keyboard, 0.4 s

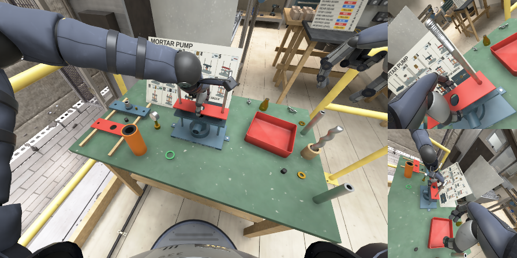R 292 170 248, 0 100 0, -56 0 83, 43, tips 15 18 124, 23 75 126, 6 76 125, -10 40 66, -21 39 60. L 27 356 402, -1 100 2, -31 1 -95, 50, tips 15 -12 125, 24 -77 125, 6 -78 125, -10 -42 56, -22 -42 51. Base. Camera 1262, 0 77 64, 100 0 0

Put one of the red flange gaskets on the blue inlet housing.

R> x1 L> f29 x15
